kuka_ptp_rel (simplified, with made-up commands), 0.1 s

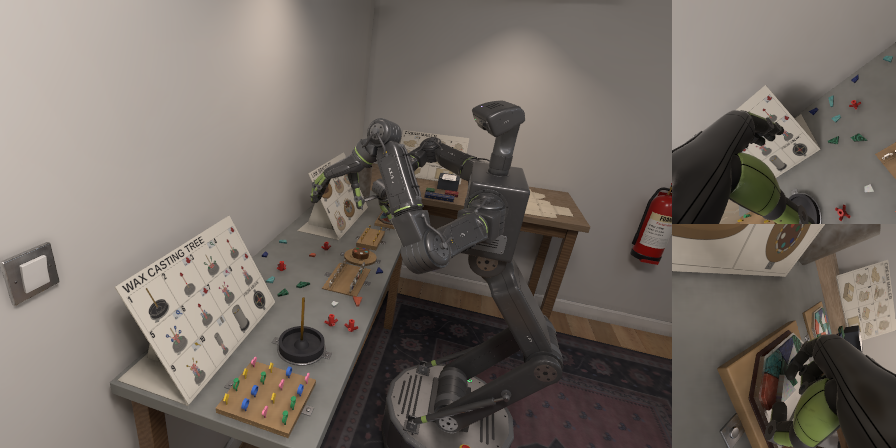R joints 100 45 -126 103 72 -102 117, 406 -359 30, -42 -18 -89, 39 -92 0, 17, tips 17 24 107, 17 67 108, 6 45 63, -10 42 56, -22 42 51. L joints 83 68 -31 104 78 -109 26, 427 390 360, 1 0 -100, -100 -1 -1, 96, tips 15 12 123, 21 -106 124, 4 -106 125, -13 -107 122, -28 -104 102. Torso joints 419. Base. Camera 125 1364 736, 27 -87 -40, -94 -33 7

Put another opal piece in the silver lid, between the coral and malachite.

R: PTP_REL {A1 0.01, A2 0.01, A3 -0.01, A4 -0.05, A5 -0.02, A6 0.02, A7 -0.06}
R: GRIP(1.7)
